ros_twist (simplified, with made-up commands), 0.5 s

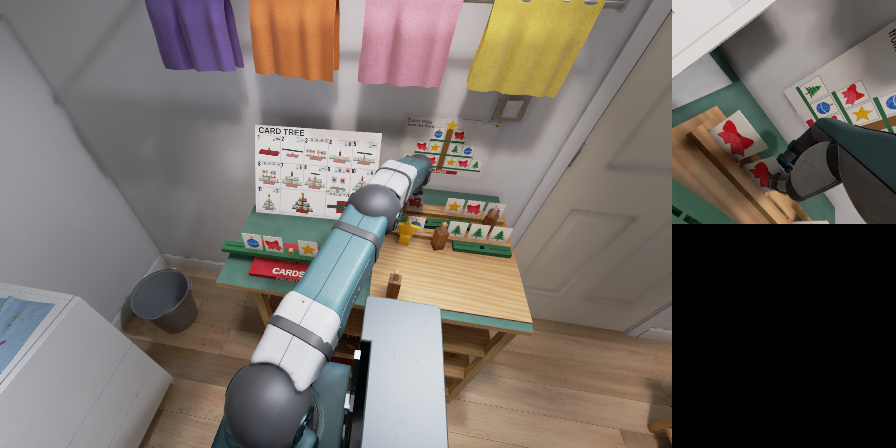R -182 -750 919, -24 0 -97, -1 -100 0, 0, tips 15 37 124, 21 51 125, 4 52 125. Base. Head -80 47. Camera -46 94 1650, 12 -67 -73, -98 -17 0

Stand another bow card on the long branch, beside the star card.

twist: {linear: {x: 0.008, y: 0.015, z: 0.042}, angular: {x: 0.00, y: 0.00, z: 0.00}}
gripper: {position: 0.000}
thumb: {thumb_x: 0.002, thumb_y: 0.020, thumb_z: -0.008}
index: {index_x: -0.002, index_y: -0.011, index_z: -0.005}
middle: {middle_x: 0.002, middle_y: -0.006, middle_z: -0.004}
cmd_vel: {linear: {x: 0.000, y: 0.000}, angular: {z: 0.000}}
head: {pan: 0.00, tilt: 0.00}
